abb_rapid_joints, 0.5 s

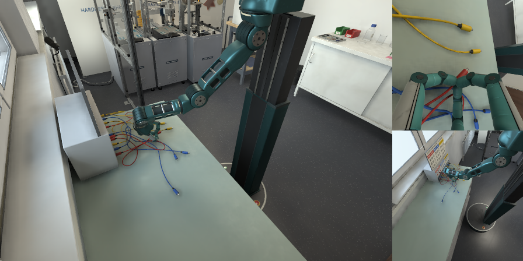R joints 9 39 49 -35 -84 -153, 488 -164 32, -56 -15 -81, -63 72 30, 2, tips 0 -11 136, 5 3 133, -10 5 136. Torso joints 758. Base. Camera 753 685 792, -40 -65 -64, -86 50 2
MoveAbsJ [9.0,38.5,48.8,-35.4,-84.1,-153.1], vmax, fine, tool0;
g_MoveTo 1.6;
Set_thumb [0.0,-10.6,136.4];
Set_index [4.9,2.8,133.1];
Set_middle [-9.5,5.5,136.4];
Set_torso [758.5];
Set_base [0.0,0.0,0.0];

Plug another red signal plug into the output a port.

MoveAbsJ [19.0,42.0,56.9,-22.4,-102.7,-129.7], vmax, fine, tool0;
g_MoveTo 0.0;
Set_thumb [0.0,0.0,129.0];
Set_index [-4.7,-2.7,126.0];
Set_middle [5.0,-3.0,124.5];
